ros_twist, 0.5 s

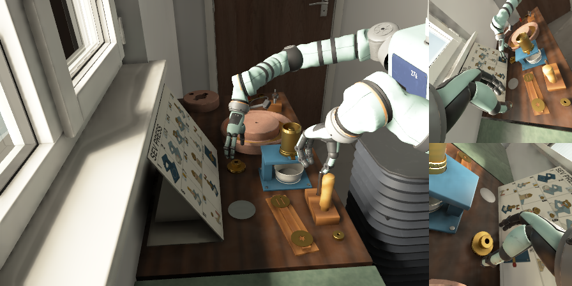R 603 -27 73, -1 0 -100, 50 87 -1, 73, tips 13 -4 104, 18 82 105, 4 82 106. L 467 333 252, 0 -1 -100, -58 82 -1, 25, tips 13 -20 104, 18 -58 105, 3 -58 105. Base. Camera 667 903 661, 0 -86 -52, -100 3 -5

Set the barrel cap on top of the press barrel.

right_twist: {linear: {x: 0.002, y: 0.013, z: -0.009}, angular: {x: 0.00, y: 0.00, z: 0.00}}
right_gripper: {position: 0.074}
right_thumb: {thumb_x: 0.000, thumb_y: 0.000, thumb_z: 0.000}
right_index: {index_x: 0.000, index_y: 0.000, index_z: 0.000}
right_middle: {middle_x: 0.000, middle_y: 0.000, middle_z: 0.000}
left_twist: {linear: {x: 0.001, y: 0.001, z: 0.001}, angular: {x: 0.01, y: 0.00, z: 0.00}}
left_gripper: {position: 0.025}
left_thumb: {thumb_x: 0.000, thumb_y: 0.000, thumb_z: 0.000}
left_index: {index_x: 0.000, index_y: 0.000, index_z: 0.000}
left_middle: {middle_x: 0.000, middle_y: 0.000, middle_z: 0.000}
cmd_vel: {linear: {x: 0.000, y: 0.000}, angular: {z: 0.000}}
